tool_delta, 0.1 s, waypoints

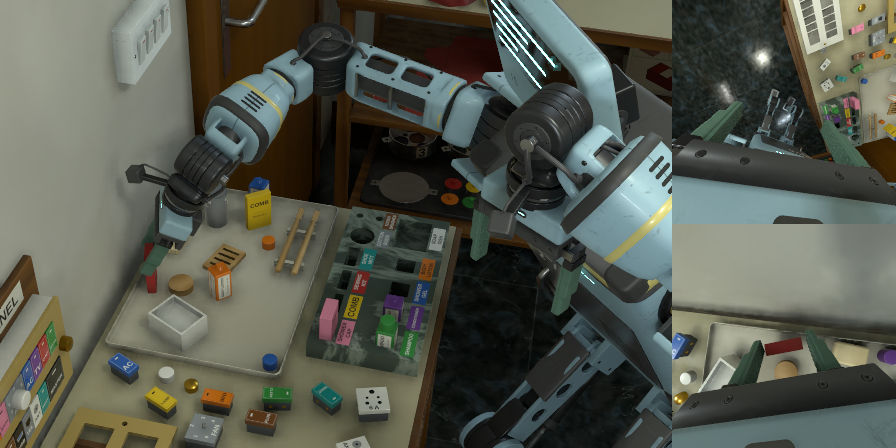R -279 1183 1313, -48 88 -5, -11 0 99, 59. L 234 821 890, -1 100 0, -68 -1 73, 110. Base. Camera 1255, 2 64 76, 100 -3 0

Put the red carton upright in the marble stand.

R500500501500500501484 B500500500
